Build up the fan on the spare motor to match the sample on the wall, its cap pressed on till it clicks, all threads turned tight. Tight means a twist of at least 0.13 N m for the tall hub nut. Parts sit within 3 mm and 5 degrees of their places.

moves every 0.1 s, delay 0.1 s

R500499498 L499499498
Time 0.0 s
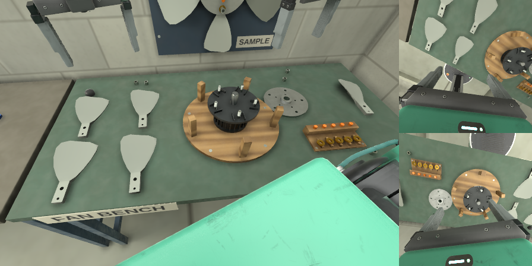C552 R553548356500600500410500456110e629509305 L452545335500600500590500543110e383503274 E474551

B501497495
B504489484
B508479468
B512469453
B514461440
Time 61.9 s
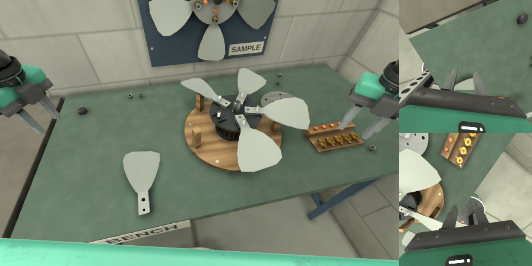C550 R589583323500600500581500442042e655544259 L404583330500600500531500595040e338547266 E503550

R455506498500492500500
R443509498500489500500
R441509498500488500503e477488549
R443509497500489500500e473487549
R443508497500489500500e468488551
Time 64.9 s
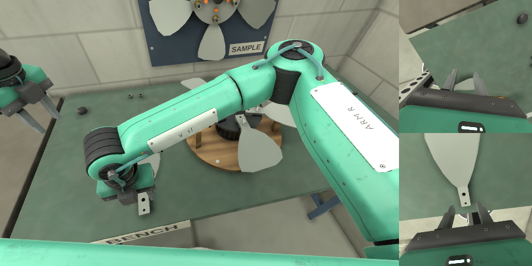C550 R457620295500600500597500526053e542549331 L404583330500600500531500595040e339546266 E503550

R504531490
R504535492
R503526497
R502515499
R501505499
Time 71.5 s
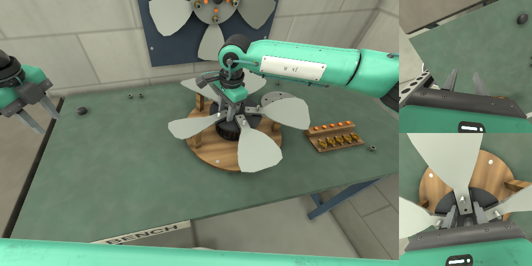C550 R519610364500600500451500587040e604550322 L404583330500600500531500595040e338547265 E503550

R501482499
R506469502500504500510
R516462507500511500500
R528466515500520500525
R540481522500529500500
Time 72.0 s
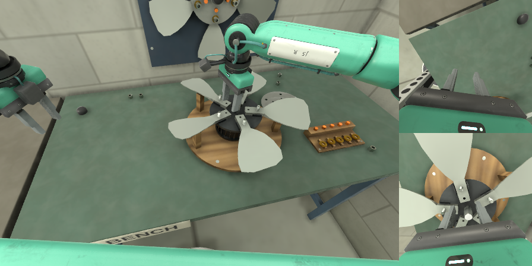C550 R525596367500600500465500594066e607544320 L404583330500600500531500595040e339547265 E503550

R547493527500534500500
R549499528500536500500
R548500527500536500500e514498491
R548501527500536500500
R548504527500535500500
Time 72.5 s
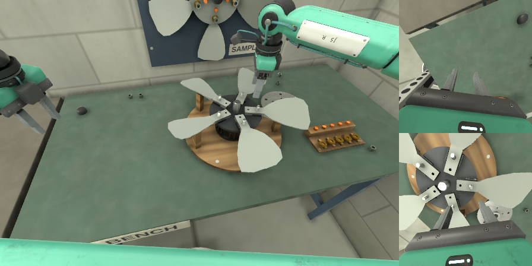C550 R549595381500600499527501596066e615543315 L404583329500600500531500595040e338547265 E503550

R548510527501534500500
R545518525501532500500
R543524524500531499500
R540529523500530499500
R538532523501529500500
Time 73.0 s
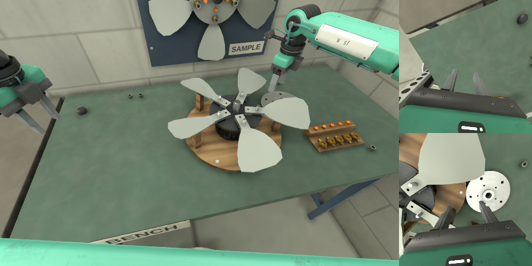C550 R572605395500600499576501565066e618548313 L404583330500600500531500595040e338547265 E503550

R538534522501528500500
R538533521501527500500
R529526516501521499500
R514513507500511499500
hold
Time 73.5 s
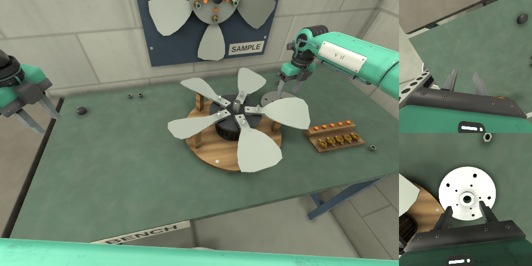C550 R587620404500600499596500529066e616555315 L404583329500600500531500595040e338547265 E503550

hold
R500499499501499500500
hold
hold
hold
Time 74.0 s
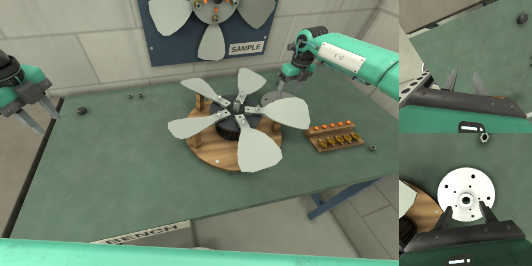C550 R587620404500600500596500530066e616555315 L404583329500600500531500595040e338547265 E503550

hold
R502515498
R503530498
R503534498
R502525500
R501514500
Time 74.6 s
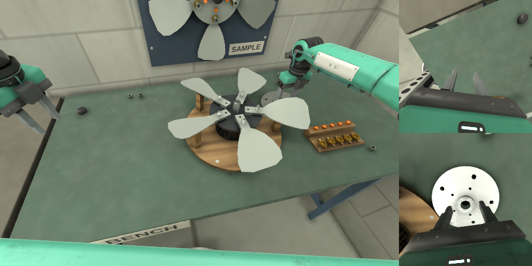C550 R588631404500600500595500530066e615561315 L404583329500600500531500595040e338547265 E503550

hold
R500500498
R501499498500500500460
R501499499500500500460
R500499499500500500460
